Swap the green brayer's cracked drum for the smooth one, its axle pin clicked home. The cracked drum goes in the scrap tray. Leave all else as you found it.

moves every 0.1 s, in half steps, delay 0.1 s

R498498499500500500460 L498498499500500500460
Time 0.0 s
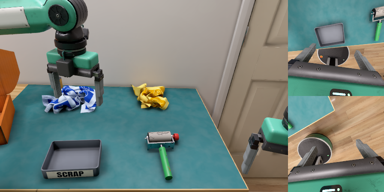C531 R578594316501600500597499475110e606554230 L463579361500600499597500476110e371536363

R493498506500504500460 L504498501502504499460
R489498518498510501460 L516500506502508499460
R480500537494518502468 L536504515504518499465
R469504559490528503500 L555512524505528496500
R463508571490534503500 L567518528507534496500
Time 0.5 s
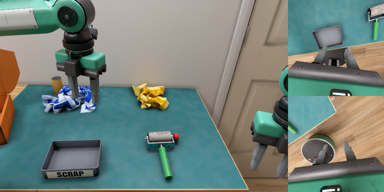C531 R575594322500600497594499466042e606550235 L469579364500600502594500466050e375536364

R459512574491536505500 L569524530509536495500
R457514575492536507500e478460594 L569530528509536495500
R457516575492536507500e473464593 L568534526508536493500
R457520575492538507500e472476589 L566538526508538493500
R457524575492538509500e471486586 L564542527507538494500
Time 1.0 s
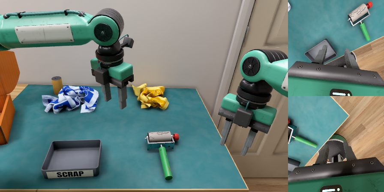C531 R566598341493599490580499440042e601538259 L486586371505600507580500440050e390542366

R459524574494536508500 L562544526507536494500
R461524574494536508500 L561544524506536492500
R459528574495536510500 L561546522505536490500e542536500
R459530574495538510500 L559550522505536490500e539536499
R461532572496538509500 L556552521505536490500
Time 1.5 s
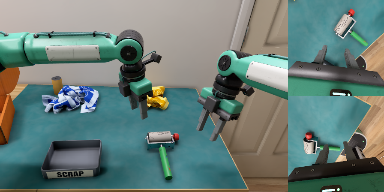C531 R554607364480597487551499414042e593537281 L505600379515598509552499414050e403551367

R461534572497536511500 L554554520505538490500
R462538570497536511500 L551556516504536491500
R464542569499536511500e468528555 L546558516504534491500
R472536554500530508500 L537548512502530493500
R481524535500520506500 L523534508503520495500
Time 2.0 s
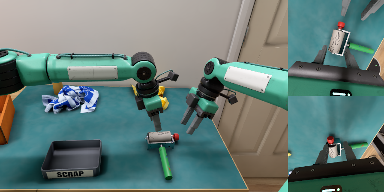C531 R545617383467594493520499402042e585543297 L519616384525597505521500402050e412563366

R489512518501512504500 L511516501501510496500
L502504499501504498500
L498498499
hold
hold
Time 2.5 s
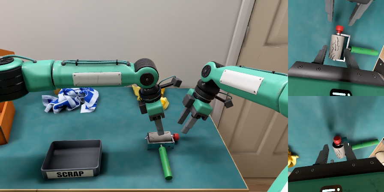C531 R543620387464593496513500401042e583546301 L521620385527596504513500401050e415567365

hold
hold
R497496497 L496496499
hold
R497496497 L497496497
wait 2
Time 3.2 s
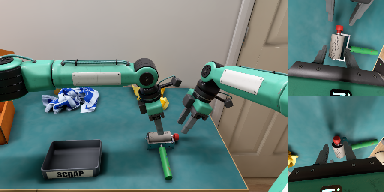C531 R543620386464593496513500401042e583546300 L521619385527596504514500401050e415567365

R496506499499500498500 L498508501
R493514498 L496518501
R491522498 L496526501e504514499
R491526498501500498500 L498526501e506512498
R491526496 L499524498e506510498
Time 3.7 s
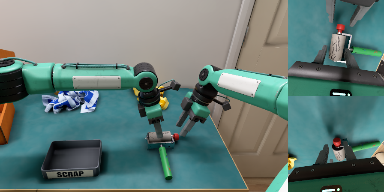C531 R542623386465594495513500401042e583547301 L521623385527596504514500401050e415568365

R493524496 L497522497e504514499
R495520497 L497520497
R495518497 L499520498
R495516497 L498518499
R496512499 L498514499
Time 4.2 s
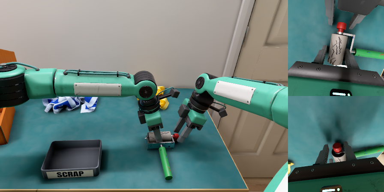C531 R541630386466594496513500401042e582549302 L521630385527596504514500401050e415571365

hold
hold
hold
hold
hold
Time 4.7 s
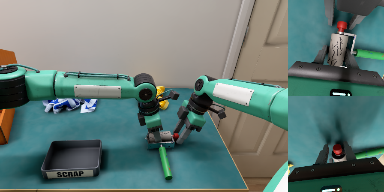C531 R540632386466594496513500401042e582550303 L521632385527596504514500401050e415573365

hold
hold
hold
R498498499500500500460 L497498497500500500460
R498498499500500500460 L498498499500500500460
R498498499500500500460 L498498499500500500460
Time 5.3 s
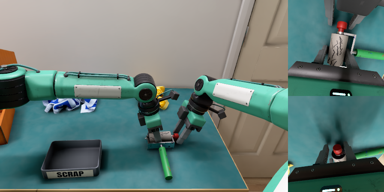C531 R540632386466594496513500401041e582550303 L521632385527596504514500401048e415573365

L499498498500500500490
R501498498 L499498498500500500490
R510498499 L498498499500500500490
R521498502 L498498499500500500490
R535498504e499504502
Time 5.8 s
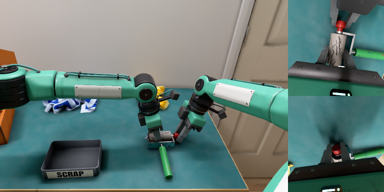C531 R541632386465594496513500401023e583551303 L521632385527596504514500401039e415573365

R554498507
R567498507 L489498499501500502500
R573498508
R576496509
R569496509
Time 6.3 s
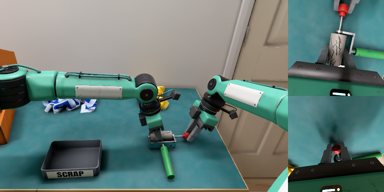C531 R552632387464593495514500401023e584553302 L522632385528596504513500401039e416573365

R554496507e495508506
R532496503e493504510
R515496500 L497498497
hold
hold
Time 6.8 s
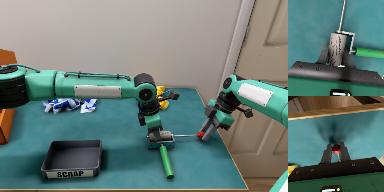C531 R565632389466594495513500401023e584554302 L521632385527596504513500401039e415573365

L500486500
L500470500
R498496499 L496442499500502500500
L486424494499506498500
L451432481500518500500e452468514
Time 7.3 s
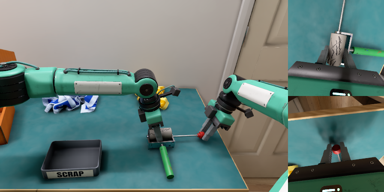C531 R565632389466594495513500401023e584554302 L521626385527596504513500401039e415570365

Re494502508 L418454468500528500500e420478517
L399470461500534500500e405492517
L396480458500536500500e401502512
L398486457500536500500e406506507
L396492458500536500500e402508502
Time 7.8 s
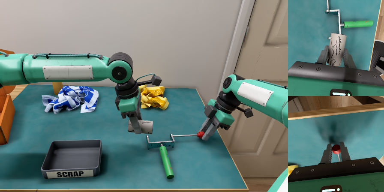C531 R565631389466594495513500401023e584554302 L501614377528596498489501401039e394565369

L394498458498534501500e407510496
L394500458498534501500e410512491
L394506458501536502500e409512487
L396512458501536502500e411516482
L403528460498534501500e417524479
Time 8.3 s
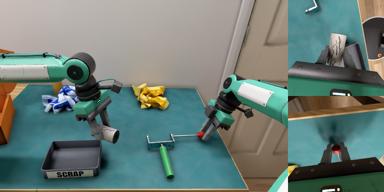C531 R565632389466594495513500401023e584554302 L474614366525596489458501409039e367566368

L415544467498530501500e427530478
L448562480498518501500e458530485
L483566492500506500500e486532494
L499552498
L499530498
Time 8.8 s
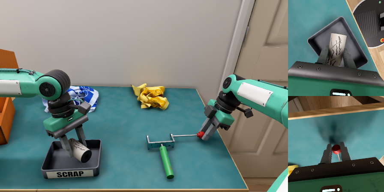C531 R565632389466594495513500401023e584554302 L457627359522596484440500420039e352573363

L498514499
hold
hold
hold
L499500498500500500521
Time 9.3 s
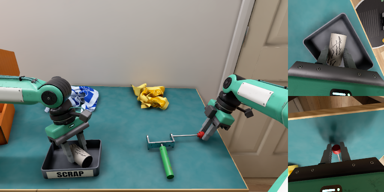C531 R565632389466594495513500401023e584554302 L457631359522596484440501420039e352576363

hold
hold
hold
L499490498
L499476498
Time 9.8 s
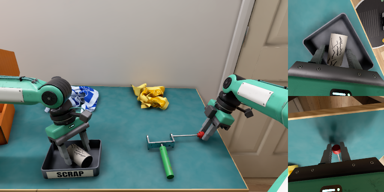C531 R565632389466594495513500401023e584554302 L457631359522596484440501420060e352576363

L493456506502502501500
L487438520504504507500
L474438545510506514500
L461454572516510520500
L449470590522514525500
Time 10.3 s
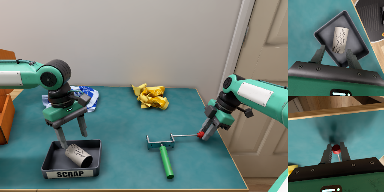C531 R565632389466594495513500401023e584554302 L454619364517598487438500422060e353569364

L445478597524514526500e504460501
L446480599524514524500e506460500
L446482599524514524500
L446486599526514524500
L448488599528514523500
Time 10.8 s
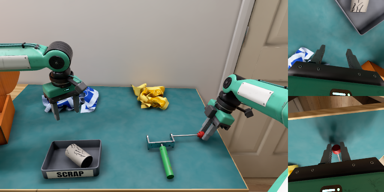C531 R565632389466594495513500401023e584554302 L439613393492599509427500432060e354559364

L448490601528514523500
L448490601530514523500
L448494601529514521500e499486498
L447496603529514521500
L451496602530514518500
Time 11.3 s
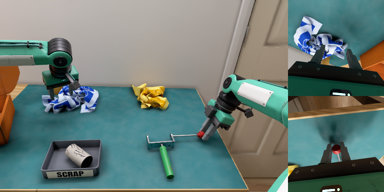C531 R565632389466594495513500401023e584554302 L425611420475591534419500442060e354554363

L451500602530514518500
L452502598530514518500
L455506595530514516500
L463508580527514513500e501512502
L473508556519510509500e502506501
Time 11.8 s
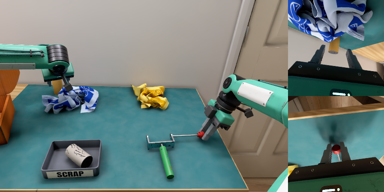C531 R565632389466594495513500401023e584554302 L413611444468575557413500451060e353555363

L486506529512506505500
L495502512
hold
hold
hold
hold
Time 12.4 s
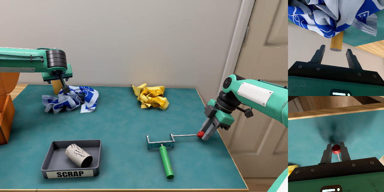C531 R565632389466594495513500401023e584554302 L409613453468568566410500456060e353556363

hold
L501500496
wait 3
L493506506
L486514517
L481524527502500499500
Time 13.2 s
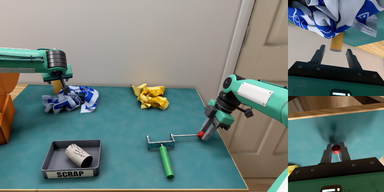C531 R565632389466594495513500401023e584554302 L409613452468568566410500456060e353556363

L478528531
L480528531
L483526528
L486522525
L489516520
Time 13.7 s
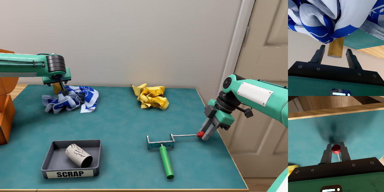C531 R565632389466594495513500401023e584554302 L404621461468568566410500455060e354561364

L492508509
L496500501
hold
hold
hold
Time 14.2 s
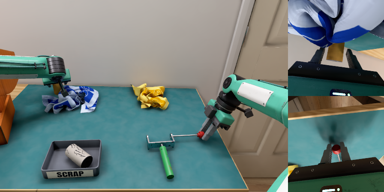C531 R565632389466594495513500401023e584554302 L402623464468568566410500456060e355563364

hold
L499498498500498500460
L499498498500498500460
L499498498500500500460
L499498498500500500490
L499490498498498499490
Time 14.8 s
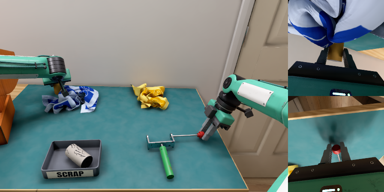C531 R565632389466594495513500401023e584554302 L402623464467568566411500455040e356563364

L501478496495496497490
L505454490490490493490
L511432482483484491500
L524418474478480488500
L534414467477478486500e546462509
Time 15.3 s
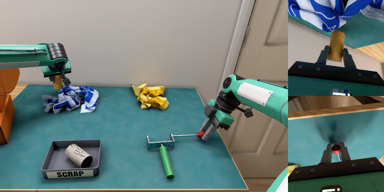C531 R565632389466594495513500401023e584554302 L404615462466574558414501449039e358559365

L546422459477478484500e550460506
L557432452478476481500
L567446445478476481500
L574458441478478481500
L579472437480478481500
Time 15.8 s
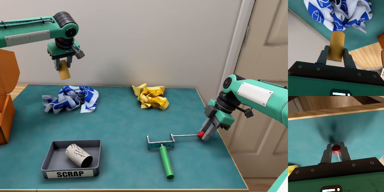C531 R565632389466594495513500401023e584554302 L417596451470589533427501431039e369550366

L579484437481478478500
L581494437481478478500e543504504
L585498435483476476500e541504505
L584502438484476475500
L586508437484478475500
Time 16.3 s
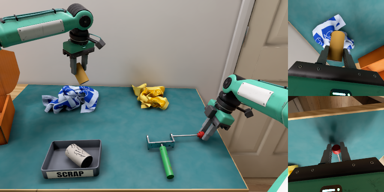C531 R565632389466594495513500401023e584554302 L443592433486599510446500416039e379549368

L584514440484478475500
L584518440486478473500
L583520440488478472500e514530504
L583522440490478472500e509530504
L583522440490476472500e509536504
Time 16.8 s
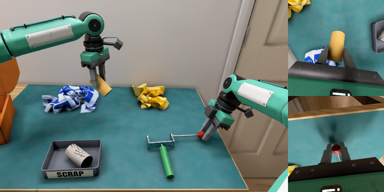C531 R565632389466594495513500401023e584554302 L466597418509600496464500407039e384556369

L583524442490478472500e511542503
L584526444492478471500e509544502
Re495504506 L582526447495478470500e509544502
L582528445495478470500e511546501
L582530445495476470500e510548499
